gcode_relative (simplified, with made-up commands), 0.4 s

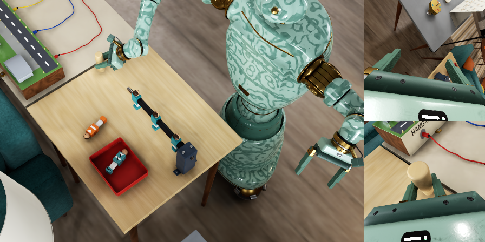R 516 -504 55, 61 -55 -57, -67 -74 0, 33. L 370 467 396, 63 8 -77, 56 -74 38, 110. Base. Camera 1071 581 1688, -35 -35 -87, -76 64 5

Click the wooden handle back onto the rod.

T1 G91 G1 X1.7 Y20.9 Z29.1 A14.2 B0.2 C0.0 S0.2
